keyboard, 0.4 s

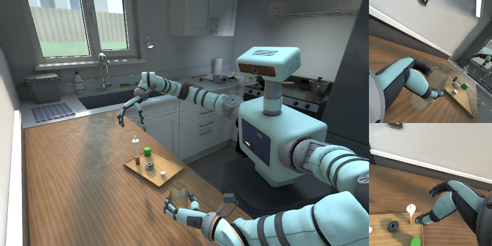R -208 337 723, 18 86 -47, -94 0 -35, 66, tips 13 1 105, 18 79 105, 4 79 105. L -7 447 432, -28 17 95, 96 0 28, 48, tips 14 -9 105, 18 -69 105, 3 -70 105. Base. Camera 525, 1 42 91, 100 -2 0

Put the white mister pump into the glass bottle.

R> d2 f9 s5 x15 thumb 0 6 0 index 0 -5 0 middle 0 -4 0 L> x15
